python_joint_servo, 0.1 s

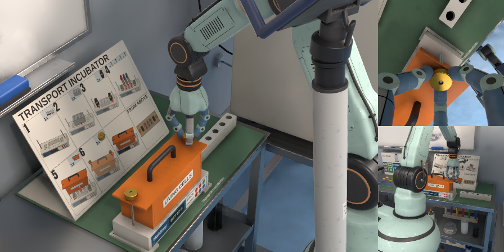R joints -1 15 111 0 44 166, 426 11 942, 1 1 -100, -96 -26 -1, 24, tips 0 -20 147, 17 10 147, -18 9 147. Torso joints 243. Base. Camera -389 910 1884, 54 -59 -60, -74 -67 0
arm.servo_j([-0.022, 0.258, 1.941, 0.003, 0.774, 2.894])
arm.gripper.move(0.024)
arm.move_thumb(0.000, -0.020, 0.147)
arm.move_index(0.017, 0.010, 0.147)
arm.move_middle(-0.018, 0.009, 0.147)
torso.move(0.243)
base.move(0.000, 0.000, 0.000)

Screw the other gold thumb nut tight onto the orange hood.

arm.servo_j([-0.022, 0.254, 1.942, 0.003, 0.778, 2.886])
arm.gripper.move(0.030)
arm.move_thumb(0.000, -0.024, 0.147)
arm.move_index(0.020, 0.012, 0.147)
arm.move_middle(-0.022, 0.011, 0.147)
